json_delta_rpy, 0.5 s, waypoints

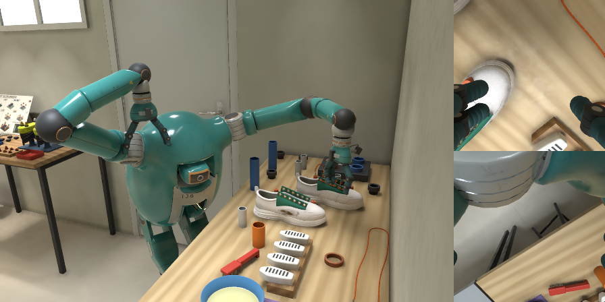R 181 -200 344, 0 0 -100, 0 100 0, 126, tips 0 -75 146, 12 74 147, -12 74 147. L 549 331 178, -2 0 -100, 96 -29 -1, 73, tips 0 46 145, 12 -44 147, -12 -44 147. Base. Camera 1277 -635 710, -78 54 -32, 58 82 -3

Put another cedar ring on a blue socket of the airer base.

{"right": {"position": {"x": -0.2, "y": -0.1, "z": 0.2}}, "left": {"position": {"x": 105.0, "y": -129.1, "z": -91.1}, "rotation": {"roll": -0.2, "pitch": -0.4, "yaw": -4.4}, "thumb": {"thumb_x": 0.0, "thumb_y": 0.2, "thumb_z": 0.0}, "index": {"index_x": 0.0, "index_y": -0.4, "index_z": 0.0}, "middle": {"middle_x": 0.0, "middle_y": -0.4, "middle_z": 0.0}}, "base": {"forward": -0.1, "left": 0.1, "turn_left": 0.0}}
